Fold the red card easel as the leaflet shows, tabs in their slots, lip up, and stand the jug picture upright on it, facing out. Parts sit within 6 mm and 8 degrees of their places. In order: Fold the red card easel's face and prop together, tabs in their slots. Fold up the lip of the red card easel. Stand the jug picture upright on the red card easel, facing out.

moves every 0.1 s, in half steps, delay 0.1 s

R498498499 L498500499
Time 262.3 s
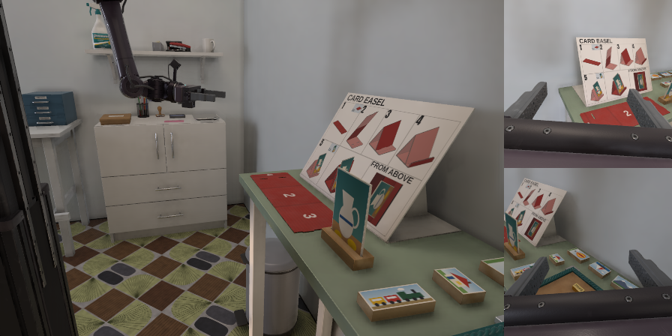C518 R562531279556507583580470448110e470467261 L476523500598507483483501402110e395445497

B499503500
B498512499
L496498503 B497525498
B495536498
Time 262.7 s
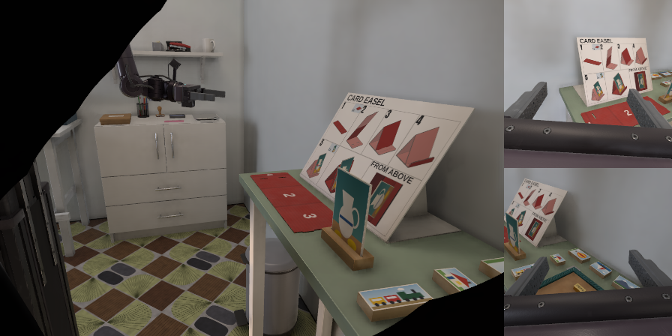C518 R561531281556507583580470448110e469467263 L475522501598507483482502402110e394445499

B493545498
B492552497
B492556496
B492556497
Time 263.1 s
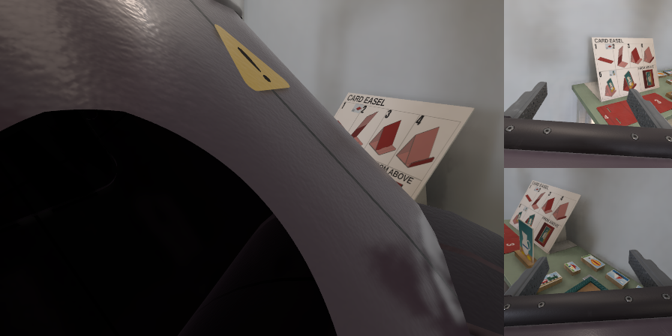C518 R551530300557507582580470448110e460466280 L467523522598507482482501402110e387445517

B492553497
B493548497
B494541497
B495532498
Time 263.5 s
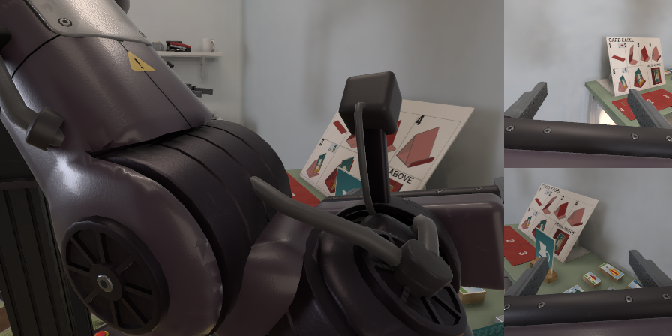C518 R541530321558507581579470447110e450467302 L459523543598507481481501402110e379445540

B497521499
B499509500
hold
hold
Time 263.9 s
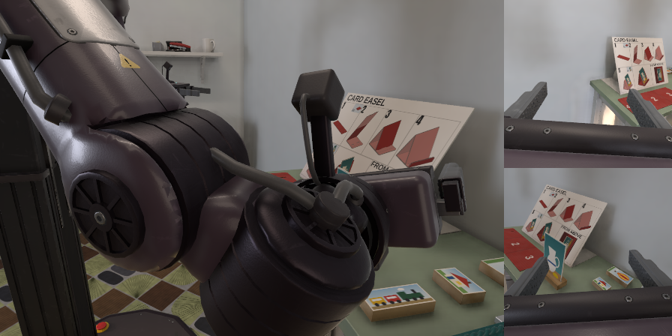C518 R538530328558507581579470447110e446467311 L456523550598507480480501402110e375445549

hold
hold
hold
L496502505
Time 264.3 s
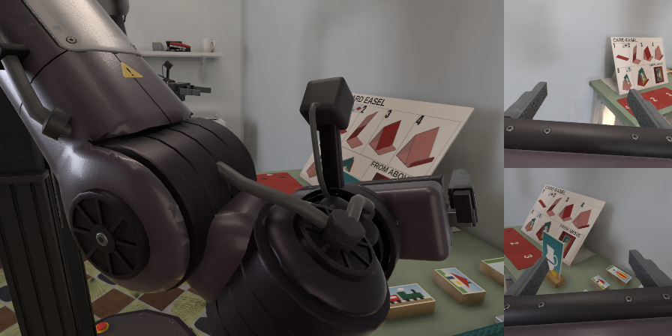C518 R538531326558507581579470447110e446467310 L457522549598507481480501402110e375445549

hold
hold
hold
R498502499 L498502499
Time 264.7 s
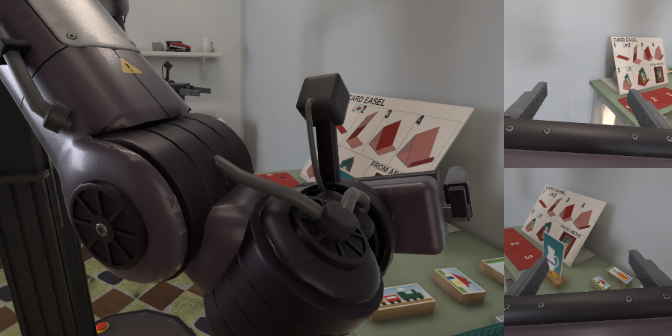C518 R538530327558507581579470447110e446467311 L457523549598507481480501402110e375445549

R497510501e500512500 L497510501e500512500
R497522501e500526500 L497524501e502524501
R497534501e502538501 L498536499e500536500
R498546499e505546504 L498546499e497548496
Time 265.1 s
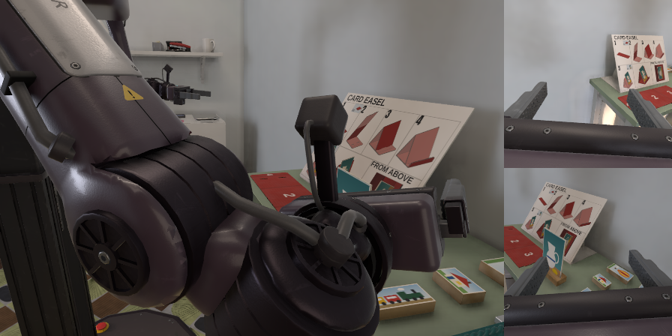C518 R538534327558507581579470447110e446470311 L457527549598507481480501402110e375448549

R500550500e506548505 L498550499e495552496
R498542499e504542502 L498542499e498544499
R497538501e500538500 L497538501e500538500
R497536501e500538500 L497538501e500538500
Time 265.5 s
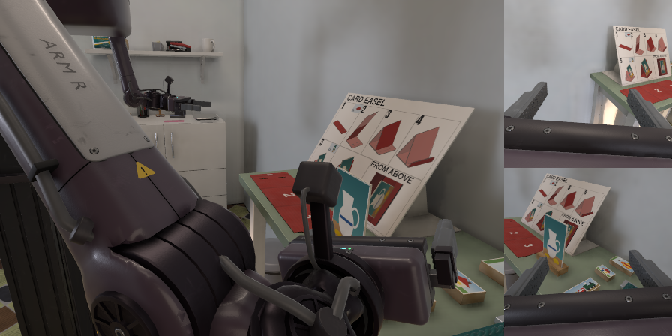C518 R538545327558507581579470447110e447480312 L457537549598507481480501402110e374459548

R498536499e500540500 L497538501e500540500
R498540499e502542501 L498540499e500540500
R498538499e500540500 L498538499e502538501
R497536501e498538499 L498538499e502538501
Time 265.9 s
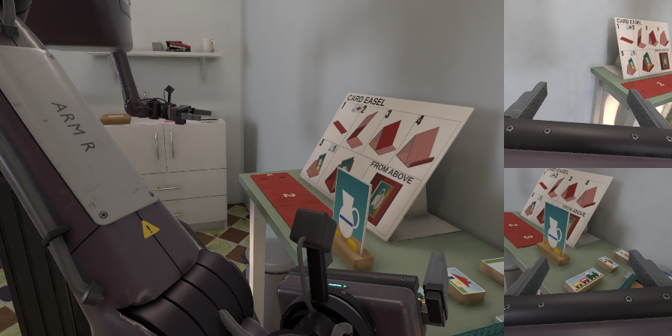C518 R538554327558507581579470447110e447489312 L457546549598507481480501402110e374468548

R498536499e498538499 L498538499e502538501
R498538499e500538500 L497536501e502538501
R498532499e497534496 L497530501e503532504
R497518501e495524493 L498520499e505520507
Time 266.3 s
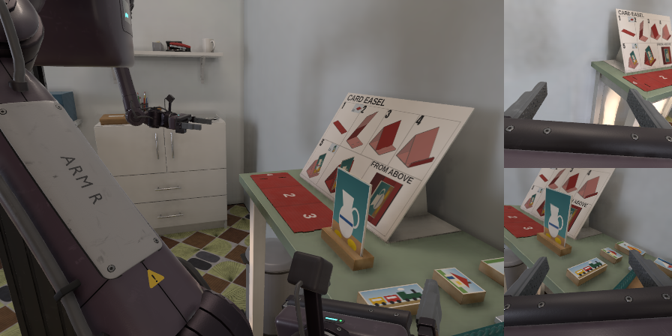C518 R538562327558507581579470447110e447497311 L456554549598507481480501402110e375476548

Re495510496
hold
hold
L499500502
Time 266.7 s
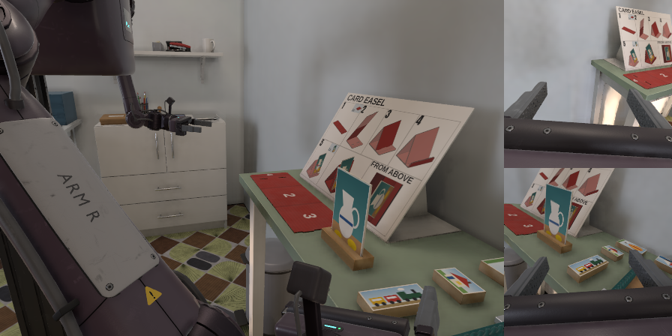C518 R538564327558507581579470447110e446500310 L456556549598507481480501402110e375478549

hold
R497498505505502504496 L503500495502502501496
R492496521516506521500 L517500479503506504500
R483494539532512540488 L533498460505510507488
R476488557548520557500 L549498442510516512500
